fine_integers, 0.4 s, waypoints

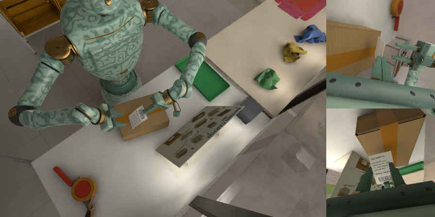R 477 -189 969, 17 55 -82, -96 29 0, 40. L 511 -75 974, -23 -79 -56, -17 -54 83, 0. Base. Camera 793 -232 1765, -28 27 -92, 61 79 5
47720,-18894,96906,-15495,20964,4874,3974,51132,-7522,97356,21475,-3235,-1579,0,0,0,0

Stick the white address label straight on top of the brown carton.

48366,-16972,95203,-15505,20963,4877,3974,51289,-7056,94400,21622,-3056,-1495,0,3,3,-1
